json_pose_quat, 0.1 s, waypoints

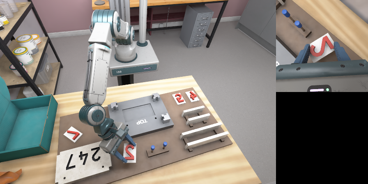R 740 -89 94, 36 46 -81, 78 -63 -1, 62. Base. Camera 953 -95 702, -64 13 -76, 20 98 0
{"arm": {"position": [0.740, -0.089, 0.094], "rotation": [0.136, -0.861, -0.407, -0.272], "gripper": 0.062}, "base": [0.000, 0.000, 0.000]}

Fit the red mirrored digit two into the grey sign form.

{"arm": {"position": [0.730, -0.087, 0.103], "rotation": [0.114, -0.889, -0.337, -0.289], "gripper": 0.052}}
